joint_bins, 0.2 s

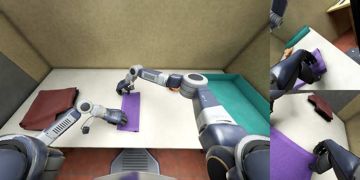R joints 4 76 -94 54 103 -55 -46, 528 84 41, 0 -11 -99, 3 99 -11, 42, tips 15 18 125, 21 75 125, 4 75 125, -13 76 122, -28 78 109. L joints 82 50 -108 115 87 -68 -63, 294 99 41, -2 -17 -98, 7 98 -18, 42, tips 15 -19 124, 21 -75 126, 4 -75 125, -12 -76 122, -28 -77 109. Torso joints 565. Base. Head 0 52. Camera 109 1 619, 62 0 -79, 0 -100 0

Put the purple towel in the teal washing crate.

123 129 126 123 126 125 130 112 128 128 128 128 128 128 128 128 128 128 128 128 128 128 128 133 125 125 123 133 129 117 110 128 128 128 128 128 128 128 128 128 128 128 128 128 128 128 128 128 128 128 128 128
